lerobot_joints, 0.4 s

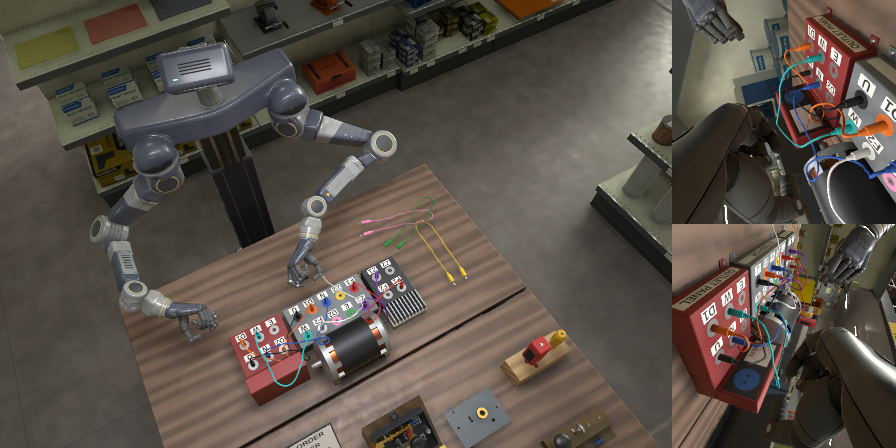R joints 92 53 -85 97 106 -56 -130, 506 -309 191, 85 9 -51, -9 100 1, 14, tips 17 26 106, 17 68 108, 7 44 74, -10 40 66, -21 39 59. L joints 49 67 -107 114 8 -33 -10, 510 25 194, 87 1 -50, -1 100 1, 15, tips 17 -26 107, 17 -68 107, 6 -43 74, -10 -40 66, -21 -39 59. Torso joints 671. Base. Camera 1181 -162 1587, -50 22 -84, 47 88 -5
{"right_j1.pos": 92.2, "right_j2.pos": 52.6, "right_j3.pos": -84.5, "right_j4.pos": 97.1, "right_j5.pos": 106.1, "right_j6.pos": -56.1, "right_j7.pos": -130.1, "right_grip.pos": 15, "right_thumb_x.pos": 17.5, "right_thumb_y.pos": 26.2, "right_thumb_z.pos": 106.1, "right_index_x.pos": 17.2, "right_index_y.pos": 67.5, "right_index_z.pos": 107.9, "right_middle_x.pos": 6.5, "right_middle_y.pos": 43.8, "right_middle_z.pos": 74.4, "right_ring_x.pos": -9.5, "right_ring_y.pos": 40.3, "right_ring_z.pos": 65.6, "right_little_x.pos": -21.5, "right_little_y.pos": 39.4, "right_little_z.pos": 59.4, "left_j1.pos": 49.3, "left_j2.pos": 66.5, "left_j3.pos": -107.2, "left_j4.pos": 113.9, "left_j5.pos": 7.9, "left_j6.pos": -33.4, "left_j7.pos": -9.8, "left_grip.pos": 15, "left_thumb_x.pos": 17.5, "left_thumb_y.pos": -25.8, "left_thumb_z.pos": 106.6, "left_index_x.pos": 17.2, "left_index_y.pos": -67.5, "left_index_z.pos": 107.5, "left_middle_x.pos": 6.4, "left_middle_y.pos": -43.4, "left_middle_z.pos": 74.3, "left_ring_x.pos": -9.9, "left_ring_y.pos": -40.1, "left_ring_z.pos": 66.1, "left_little_x.pos": -21.5, "left_little_y.pos": -39.3, "left_little_z.pos": 59.4, "t1.pos": 670.8, "forward.pos": 0.0, "left.pos": 0.0, "turn_left.pos": 0.0}

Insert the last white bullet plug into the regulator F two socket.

{"right_j1.pos": 92.4, "right_j2.pos": 52.4, "right_j3.pos": -84.2, "right_j4.pos": 96.0, "right_j5.pos": 106.9, "right_j6.pos": -56.8, "right_j7.pos": -131.3, "right_grip.pos": 16, "right_thumb_x.pos": 17.5, "right_thumb_y.pos": 26.1, "right_thumb_z.pos": 106.1, "right_index_x.pos": 17.0, "right_index_y.pos": 67.7, "right_index_z.pos": 107.3, "right_middle_x.pos": 6.5, "right_middle_y.pos": 43.5, "right_middle_z.pos": 73.7, "right_ring_x.pos": -9.5, "right_ring_y.pos": 40.4, "right_ring_z.pos": 65.1, "right_little_x.pos": -21.3, "right_little_y.pos": 39.3, "right_little_z.pos": 58.7, "left_j1.pos": 47.9, "left_j2.pos": 66.4, "left_j3.pos": -106.7, "left_j4.pos": 113.6, "left_j5.pos": 7.9, "left_j6.pos": -34.5, "left_j7.pos": -9.7, "left_grip.pos": 16, "left_thumb_x.pos": 17.2, "left_thumb_y.pos": -25.7, "left_thumb_z.pos": 106.7, "left_index_x.pos": 17.1, "left_index_y.pos": -67.3, "left_index_z.pos": 107.5, "left_middle_x.pos": 6.4, "left_middle_y.pos": -43.1, "left_middle_z.pos": 74.0, "left_ring_x.pos": -9.9, "left_ring_y.pos": -40.1, "left_ring_z.pos": 65.8, "left_little_x.pos": -21.3, "left_little_y.pos": -39.0, "left_little_z.pos": 59.3, "t1.pos": 670.8, "forward.pos": -0.9, "left.pos": 70.4, "turn_left.pos": -0.6}
